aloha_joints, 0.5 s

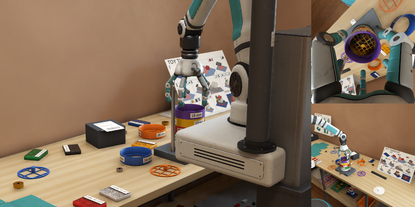R joints 30 17 113 0 50 -29, 473 -237 205, 0 0 -100, 100 -2 0, 123, tips 0 -70 147, 66 -21 147, 41 56 147, -41 56 147, -66 -21 147. Torso joints 653. Base. Camera -637 1180 646, 65 -72 -25, -74 -67 0
[0.523, 0.296, 1.972, 0.002, 0.873, -0.509, 0.78, 0.000, -0.070, 0.147, 0.066, -0.021, 0.147, 0.041, 0.056, 0.147, -0.041, 0.056, 0.147, -0.066, -0.021, 0.147, 0.653, 0.000, 0.000, 0.000]

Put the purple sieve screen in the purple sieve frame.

[0.524, 0.273, 1.960, 0.002, 0.910, -0.510, 0.75, 0.000, -0.065, 0.147, 0.063, -0.020, 0.147, 0.039, 0.054, 0.147, -0.039, 0.054, 0.147, -0.063, -0.020, 0.147, 0.653, 0.000, 0.000, 0.000]
